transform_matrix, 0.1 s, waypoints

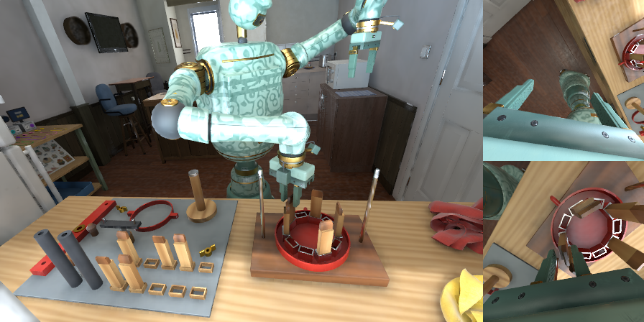R 483 -194 147, 0 -1 -100, 99 17 -1, 30. L 399 256 427, 0 0 -100, 0 -100 0, 110. Base. Camera 819 -569 543, -74 49 -47, 59 80 -9
right matrix: -0.166 0.986 -0.005 0.483 0.986 0.166 -0.006 -0.194 -0.005 -0.005 -1.000 0.147; gripper: 0.030
left matrix: 1.000 0.001 0.003 0.399 0.001 -1.000 0.000 0.256 0.003 0.000 -1.000 0.427; gripper: 0.110
base: 0.000 0.000 0.000

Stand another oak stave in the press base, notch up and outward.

right matrix: -0.167 0.986 -0.008 0.483 0.986 0.167 -0.005 -0.194 -0.003 -0.009 -1.000 0.192
left matrix: 1.000 0.001 0.000 0.398 0.001 -1.000 0.000 0.256 0.000 0.000 -1.000 0.427
